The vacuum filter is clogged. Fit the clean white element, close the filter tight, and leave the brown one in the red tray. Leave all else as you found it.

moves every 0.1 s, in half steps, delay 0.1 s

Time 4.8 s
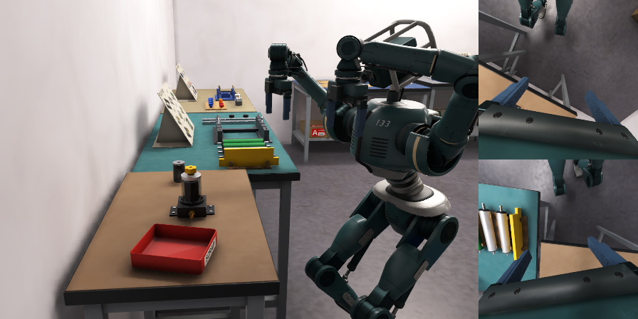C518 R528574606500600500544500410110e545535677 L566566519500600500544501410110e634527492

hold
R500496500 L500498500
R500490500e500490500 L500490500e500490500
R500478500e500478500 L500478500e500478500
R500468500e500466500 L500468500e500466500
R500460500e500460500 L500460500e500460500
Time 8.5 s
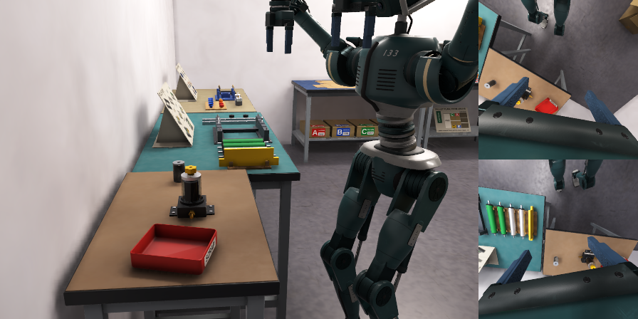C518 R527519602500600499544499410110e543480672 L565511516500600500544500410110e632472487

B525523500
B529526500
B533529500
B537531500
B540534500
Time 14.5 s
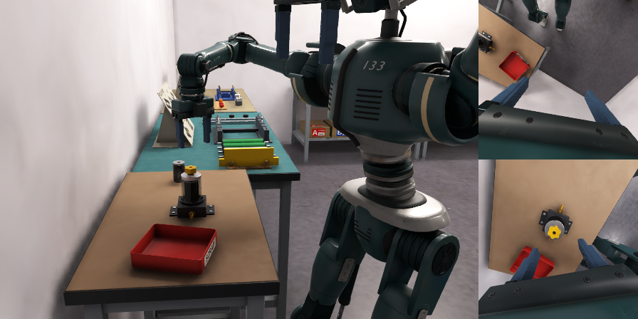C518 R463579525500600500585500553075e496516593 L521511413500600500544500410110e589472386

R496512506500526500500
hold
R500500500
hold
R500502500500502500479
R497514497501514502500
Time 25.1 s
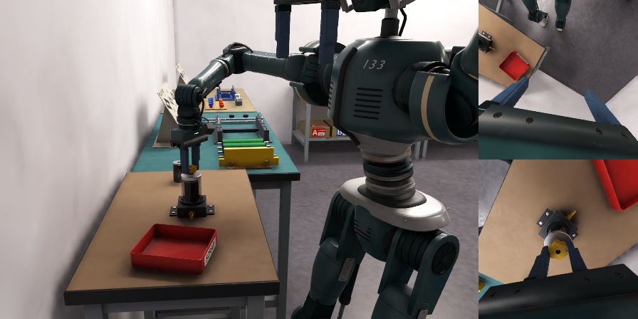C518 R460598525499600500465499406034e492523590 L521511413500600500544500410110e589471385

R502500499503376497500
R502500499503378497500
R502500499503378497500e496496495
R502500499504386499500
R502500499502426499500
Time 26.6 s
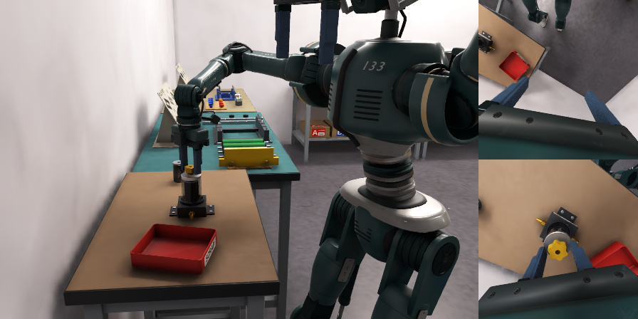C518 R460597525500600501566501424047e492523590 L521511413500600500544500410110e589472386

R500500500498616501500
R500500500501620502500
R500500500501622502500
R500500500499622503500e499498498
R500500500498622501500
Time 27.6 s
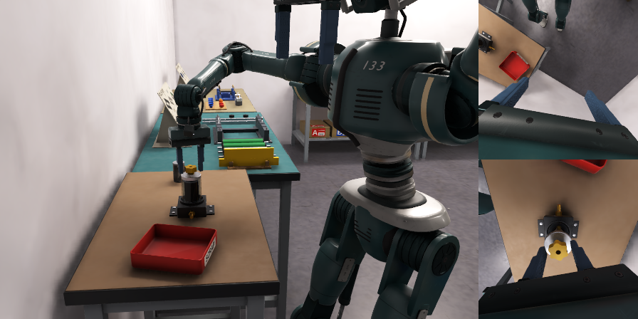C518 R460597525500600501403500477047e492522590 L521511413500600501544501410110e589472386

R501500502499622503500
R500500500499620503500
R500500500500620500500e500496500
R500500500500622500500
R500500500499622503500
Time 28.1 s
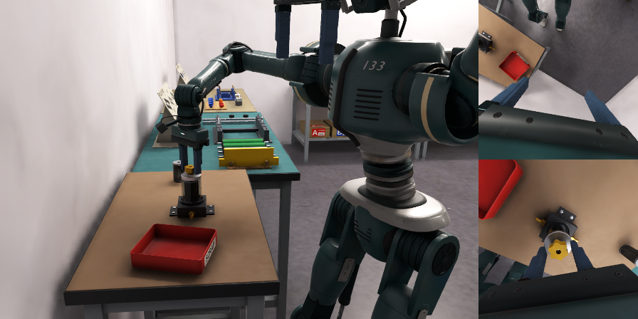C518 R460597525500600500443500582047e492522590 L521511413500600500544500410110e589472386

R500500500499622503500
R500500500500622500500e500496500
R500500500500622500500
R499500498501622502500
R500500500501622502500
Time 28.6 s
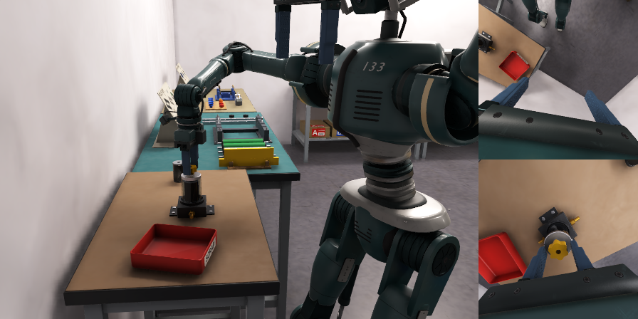C518 R460597525500600500547500588047e492522590 L521511413500600501544501410110e589472386

R500500500499620503500e500496500
R500500500498614501460
R500500500500574500460
R501502502500530500460
R500500500500504500463
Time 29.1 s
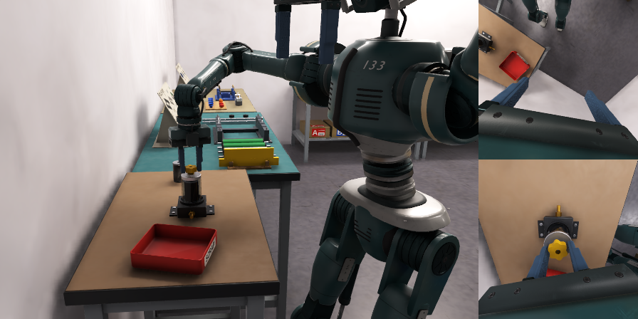C518 R460597525500600500595500532034e492522590 L521511413500600500544500410110e589471386

hold
hold
R500500500500492500500
R500500500500452500500
R500500500500406500500
R500500500501382497500e500494500
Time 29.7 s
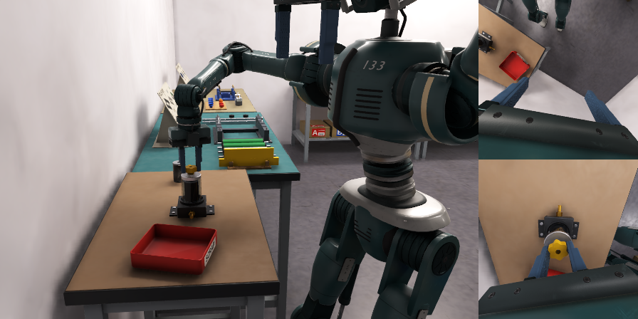C518 R460597525500600500585500552034e492523590 L521511413500600500544500410110e589471386

R500500500501380497500
R500500500501378497500
R500500500501378497500
R500500500502378499500e500496500
R500500500502378499500
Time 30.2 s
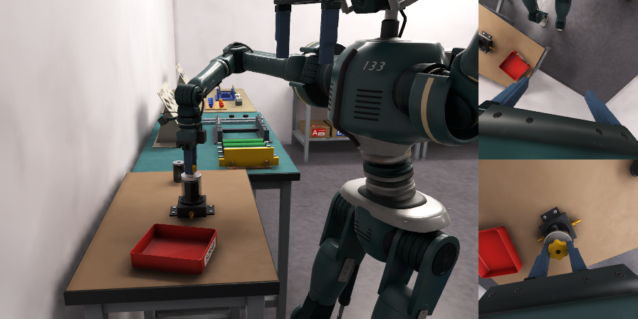C518 R460597525500600500494500600034e492523590 L521511413500600500544500410110e589472386

R500500500502378499500
R500500500502378499500
R500500500504378499500e497496497
R499500498504378499500
R499500498502378499500
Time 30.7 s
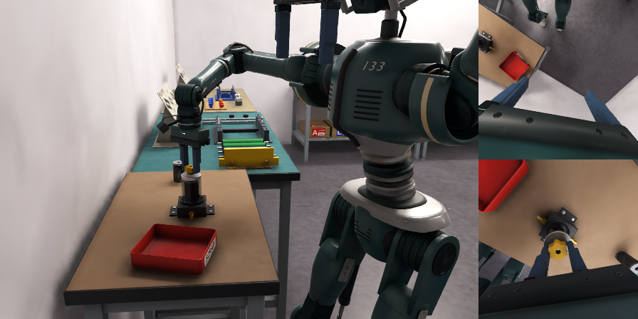C518 R460597525500600500409500541034e492522590 L521511413500600500544500410110e589472386

R499500498500378500500
R501500497500378500500e499496498
R502500499501378497500
R502500499501376497500
R502500499501376497500
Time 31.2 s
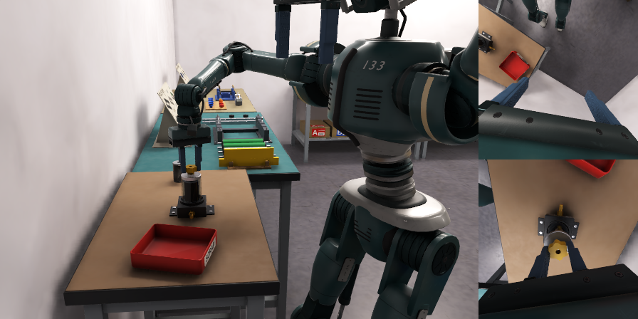C518 R460597525499600500421499438034e492523590 L521511413500600500544500410110e589472386

R502500499501378497500e499494498
R502500499501378497500
R502500499503378497500
R502500499503378497500
R502500499504378499500
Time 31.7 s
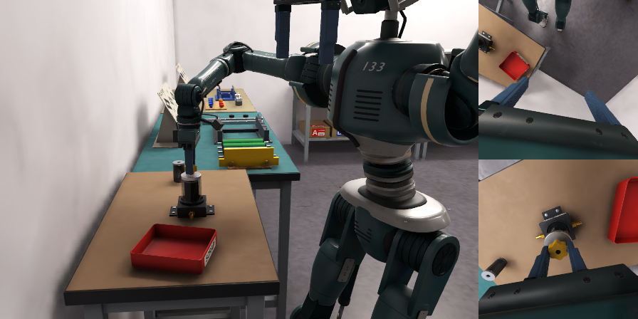C518 R460597525499600499519499402034e492523590 L521511413500600500544500410110e589472386

R502500499502386499500e496498495
R502500499502426499500
hold
hold
R502500499502500499500
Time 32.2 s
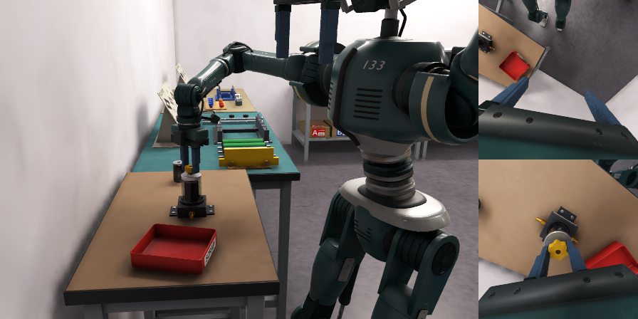C518 R460597525500600499575500433034e492522590 L521511413500600500544500410110e589471386

hold
hold
R502500499502500499513
hold
hold
hold
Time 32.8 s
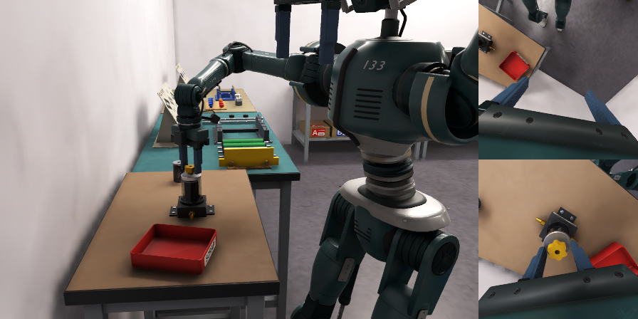C518 R460597525500600500575500434047e492522590 L521511413500600500544501410110e589471386

R499500503500510500500
R498500501501550502500
R500500500501594502500
R500500500501616502500e500496500
R500500500498620501500
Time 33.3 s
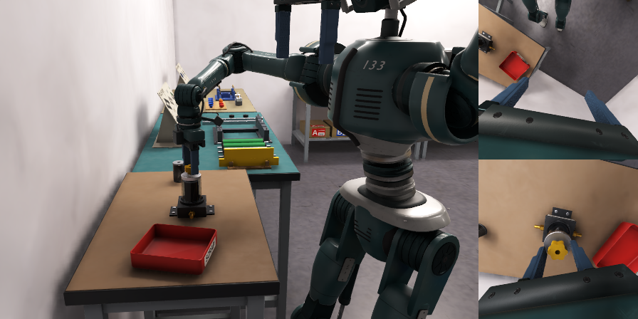C518 R460597525500600501529501404047e492522590 L521511413500600500544500410110e589472386

R500498500498622501500
R500500500498624501500
R500500500501622502500e500494500
R500500500501622502500
R500500500501622502500
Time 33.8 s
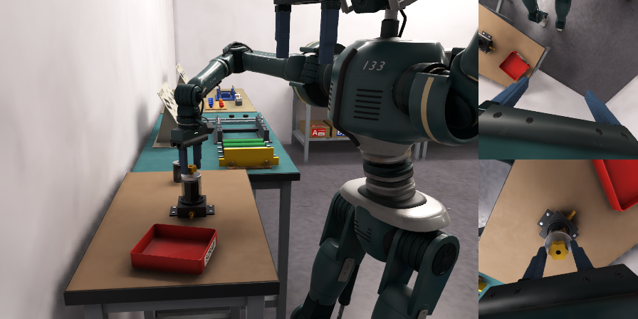C518 R460597525500600500429500430047e492522590 L521511413500600500544500410110e589472386

R500500500498622501500
R500500500498622501500e499498498
R500500500501622502500
R500500500501622502500
R500500500499620503500
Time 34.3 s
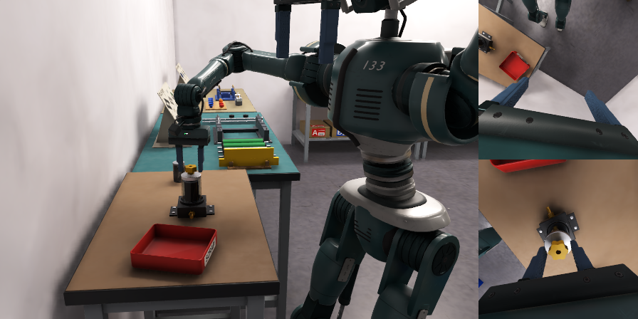C518 R460597525500600501405500531047e492522590 L521511413500600500544500410110e589472386

R501500502499622503500e503498503
R500500500498622501500
R499500498500622500500
R500500500500622500500e500496500
R500500500501622502500
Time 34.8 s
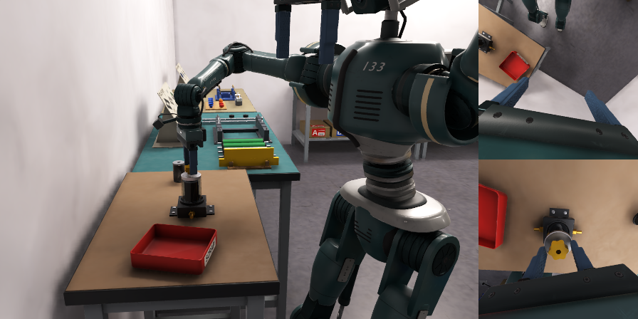C518 R460597525500600500483500599047e492522590 L521511413500600500544501410110e589472386

R500500500501622502500
R500500500501622502500
R500500500499622503500e500498500
R500500500499622503500
R500500500498614501460
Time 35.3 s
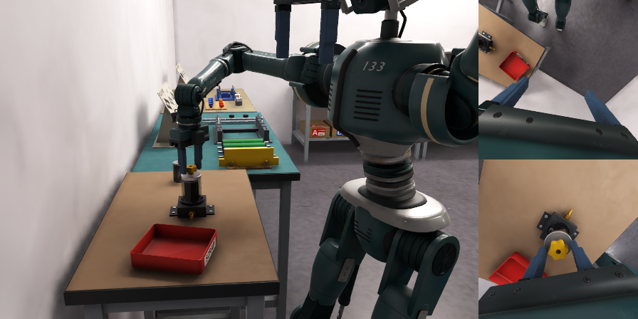C518 R460597525499600500580500560047e492522590 L521511413500600500544500410110e589471386

R500500500500574500460
R500500500500528500460
hold
R500500500500492500500
R500500500500452500500
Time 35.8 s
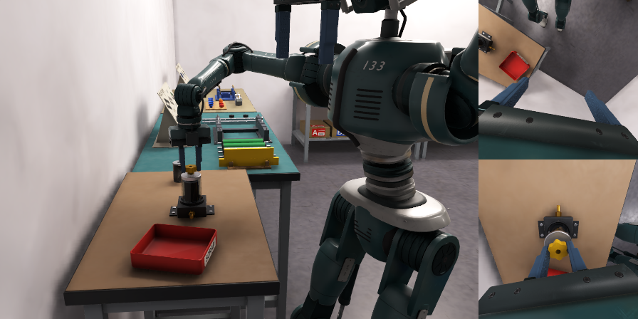C518 R460597525500600500594500533034e492523590 L521511413500600500544500410110e589472386

R500500500499408498500e499494498
R500500500501382497500
R500500500502378499500
R500500500501378497500
R500500500501378497500e500494500
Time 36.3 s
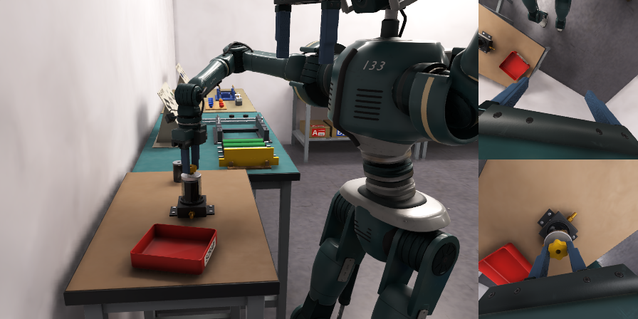C518 R460597525499600500527500596034e492523590 L521511413500600500544500410110e589472386

R500500500502378499500
R500500500502378499500
R500500500504376499500
R500500500504378499500
R500500500502378499500e496498493
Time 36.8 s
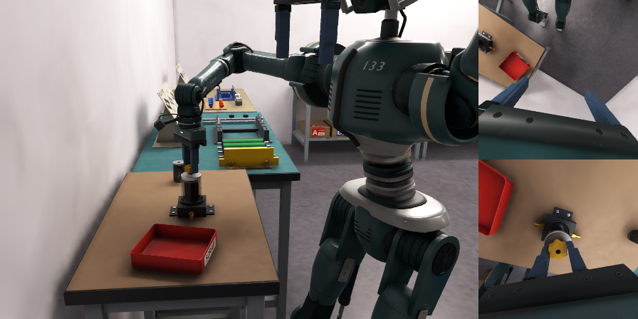C518 R460597525500600500427500569034e492523590 L521511413500600500544500410110e589472386

R499500498502378499500
R499500498502378499500
R501500497502378499500e500496500
R501500497502376499500
R501500497501378497500
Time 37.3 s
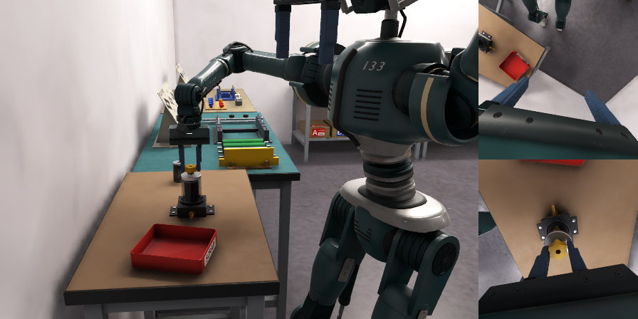C518 R460597525499600500406500467034e492522590 L521511413500600500544500410110e589472386

R502500499501378497500
R502500499501378497500e501496502
R502500499501378497500
R502500499501378497500
R502500499503378497500
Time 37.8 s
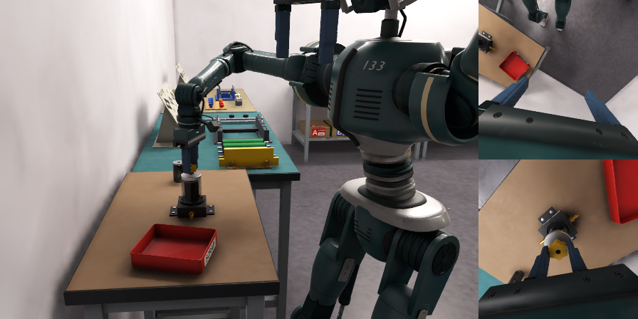C518 R460597525499600499486499401034e493523591 L521511413500600500544500410110e589472386

R502500499503378497500e496496495
R502500499503376497500
R502500499504384499500
R502496499502426499500
R502494499502472499500
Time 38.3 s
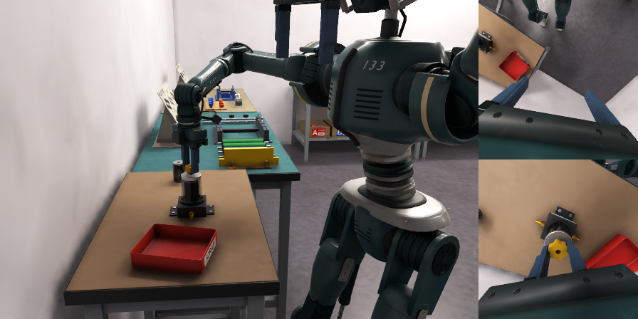C518 R460597525500600499571500430034e492523590 L521511413500600500544500410110e589472386

hold
hold
R502500499500500500500
hold
hold
hold
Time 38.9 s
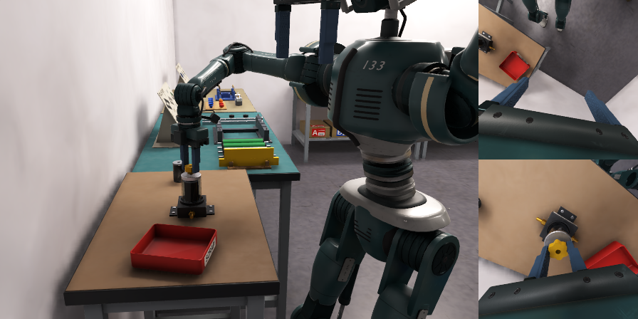C518 R460597525500600499575500434034e492523590 L521511413500600500544500410110e589471386

R500500500
hold
hold
hold
R500500500500500500513
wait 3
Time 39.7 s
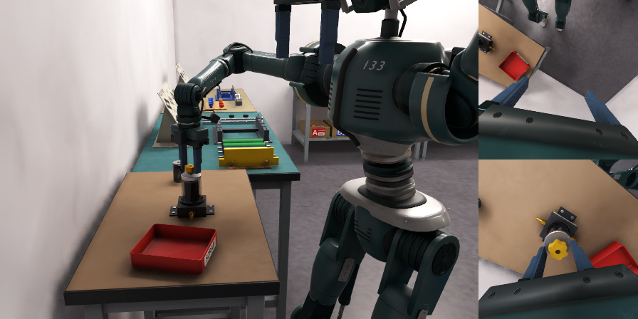C518 R460597525500600499575500434047e492523590 L521511413500600500544500410110e589472386

R500500500500512500500
R500496500503554501500
R503494501503596501500
R502496499500616500500
R500500500498622501500e499498498
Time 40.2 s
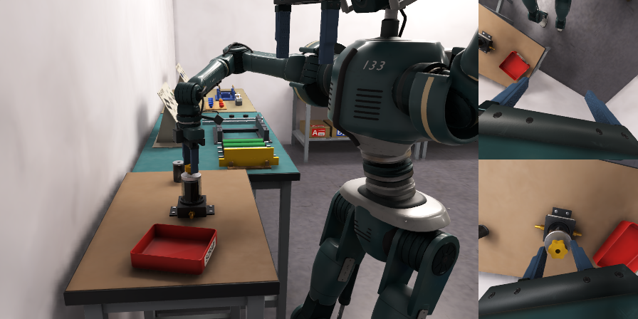C518 R460596525500600501527501404047e492523590 L521511413500600500544500410110e589472386

R498502501499622503500
R500500500499624503500
R502502499500622500500e501500502
R500500500500622500500
R498500501501622502500
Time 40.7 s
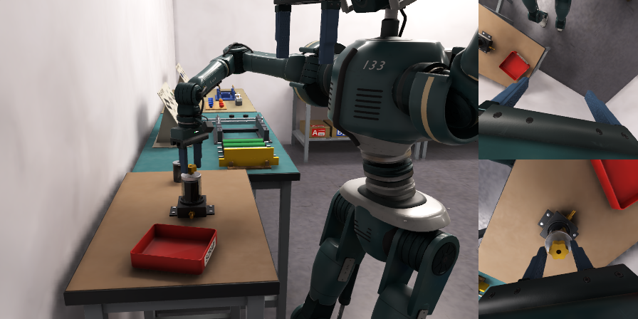C518 R460596525500600500435500424047e492523590 L521511413500600500544500410110e589471386

R500502500499622503500e499498498
R500500500499620503500
R500500500499622503500
R501502502500622500500
R500500500500622500500e500498500
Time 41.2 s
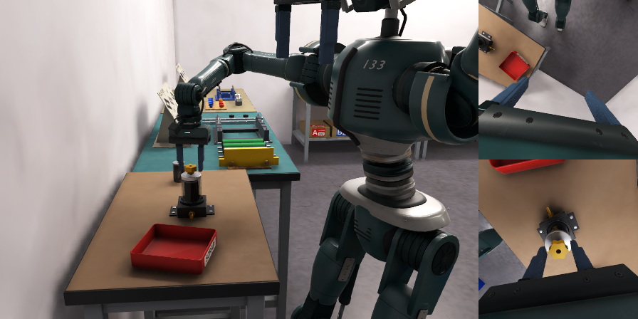C518 R460597525500600500403500523047e492523590 L521511413500600500544500410110e589471385

R500500500499622503500
R499500498499622503500
R500502500500622500500e500494500
R500500500500620500500
R500500500501620502500
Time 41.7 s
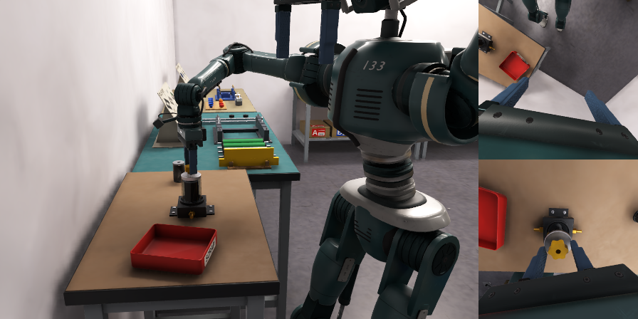C518 R460597525500600500475500597047e492523590 L521511413500600500544500410110e589472386

R502500499501622502500
R500500500501622502500
R500500500498622501500e499496498
R500502500498622501500
R500500500501610502460
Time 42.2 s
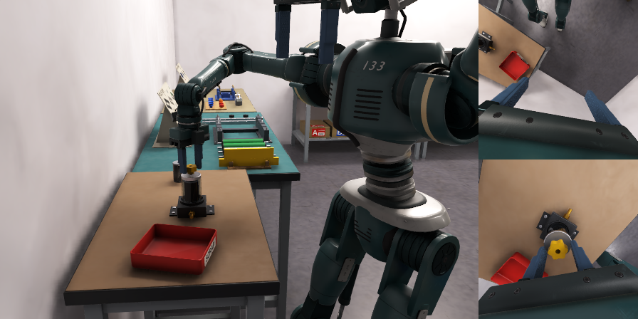C518 R460597525500600500581500559047e492523590 L521511413500600500544500410110e589471386

R500500500500570500460
R500500500500526500460
R501502502500504500465
R501502502500488500500
R501502502500446500500
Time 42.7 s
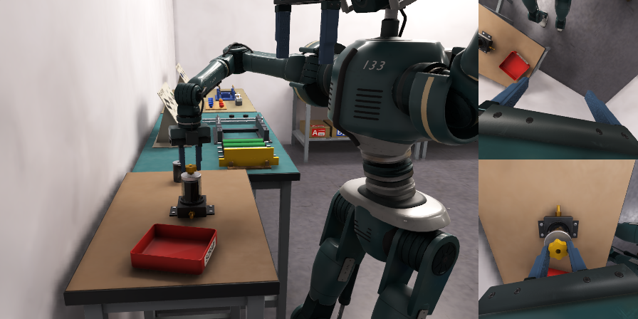C518 R460597525500600500594500534033e492523590 L521511413500600500544500410110e589471386

R501502502502404499500e500496500
R501502502501382497500
R500502500501378497500
R500502500501378497500
R500502500501376497500e500494500
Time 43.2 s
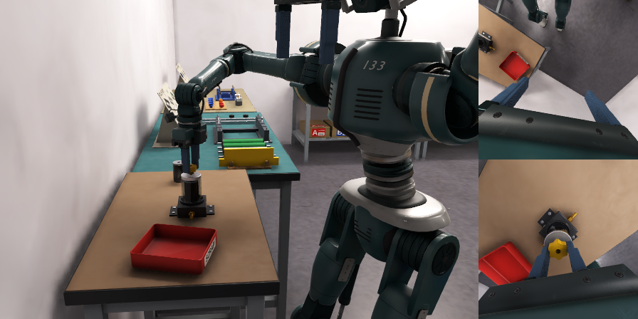C518 R460597525499600500525500597033e493523591 L521511413500600500544500410110e589471386

R500500500502378499500
R500500500502378499500
R500500500504376499500
R500500500504376499500
R499500498502378499500e496494495
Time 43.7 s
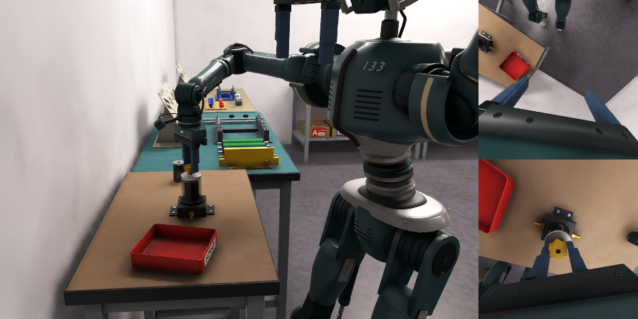C518 R460597525500600500425500567033e493524591 L521511413500600500544500410110e589472386

R499500498502378499500
R499500498502378499500
R501500497502378499500
R501500497499376498500e500498500
R501500497499378498500
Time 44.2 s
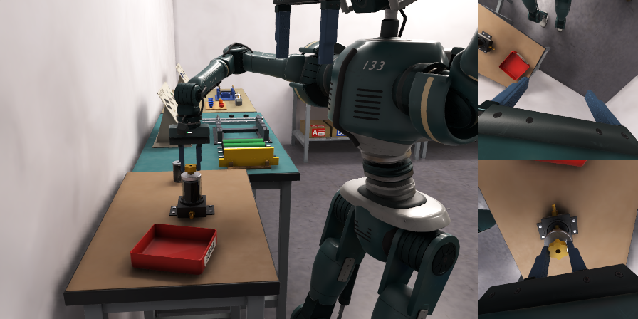C518 R460597525500600500406500465033e492523590 L521511413500600500544500410110e589472386

R501500497501378497500
R502500499501378497500
R502500499501378497500e500496500
R502500499501376497500
R504500499503378497500
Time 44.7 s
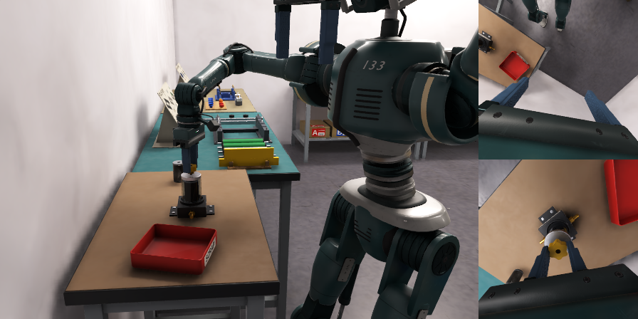C518 R460596525499600500489500401033e492523591 L521511413500600500544500410110e589472386

R502500499501378497500
R502500499501378497500e500494500
R503500501499390498500
R503498501502430499500
R503496501
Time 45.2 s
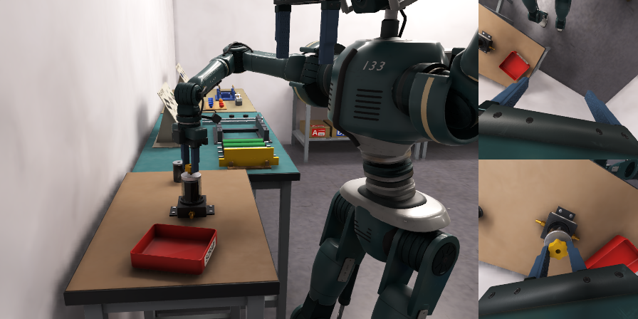C518 R460596525499600500574500433033e492523590 L521511413500600501544501410110e589472386

hold
hold
hold
R503478501
R506458498499502498500
R518458485499510498500
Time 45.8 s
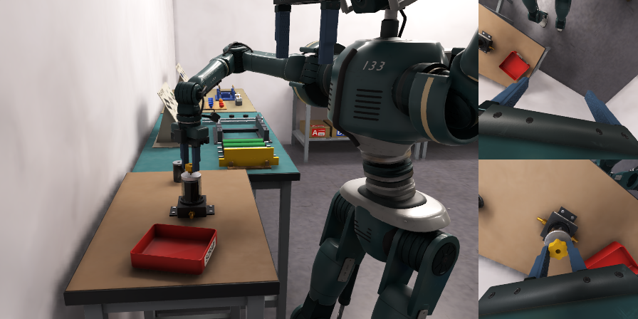C518 R460593525499600501575501434033e493522591 L521511413500600500544500410110e589472386

R534474469500518500500
R557492451500530500500
R574504437500538500500
R582514430500544500500e466484457
R579526433498546501500e463488447
